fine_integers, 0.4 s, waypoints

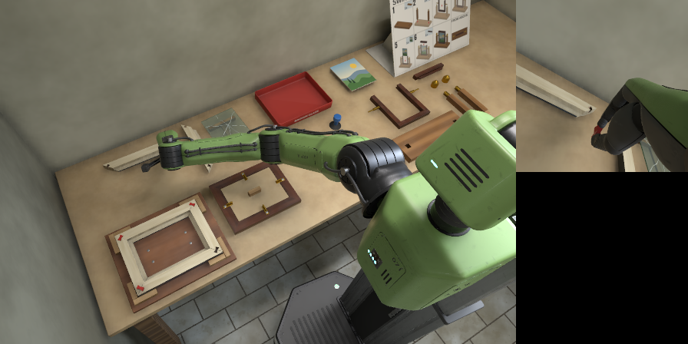R 421 -654 896, -4 -18 -98, -5 -98 19, 4, tips 15 34 124, 16 61 125, 6 45 64, -10 42 57. Base. Camera 437 134 1922, -21 -50 -84, -92 38 1
42110,-65370,89630,29543,-742,-462,408,1523,3396,12448,1561,6124,12515,646,4485,6385,-988,4203,5706,0,0,0

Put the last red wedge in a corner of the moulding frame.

42556,-59508,89647,28069,5354,30,0,1615,4179,12239,1649,5524,12354,642,4485,6374,-984,4166,5739,6,0,-4
